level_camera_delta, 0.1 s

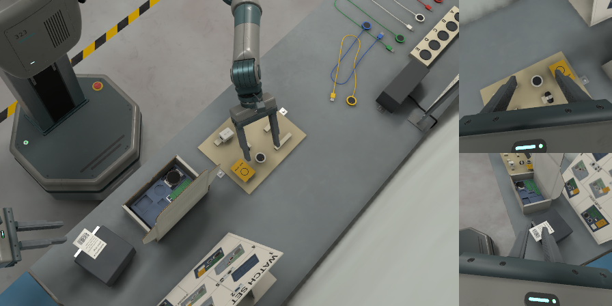R -329 1231 264, 70 67 24, 33 0 -95, 30. L 208 1334 551, 28 81 -52, -88 0 -47, 91. Base. Camera 1395, 8 93 37, 100 -8 0

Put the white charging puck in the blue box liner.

R500500500 L502510496500503499460 B500500500
